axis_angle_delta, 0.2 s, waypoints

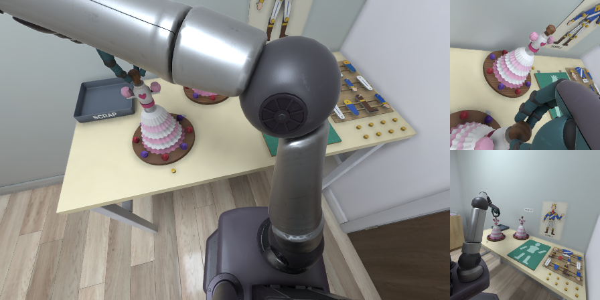R 379 385 267, 0 1 -100, 88 -48 -1, 19, tips 16 29 124, 24 63 125, 6 63 125, -10 43 56, -22 42 50. Base. Camera 9 158 546, 52 1 -86, 3 -100 0

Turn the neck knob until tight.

position: 0.0 -0.1 0.0; rotation: -0.06 -0.04 1.00 5.0; gripper: 2.0; thumb: 0.0 -0.2 0.0; index: 0.0 0.2 0.0; middle: 0.0 0.2 0.0; ring: 0.0 0.0 0.0; little: 0.1 0.0 0.0
base: 0.0 0.0 0.0
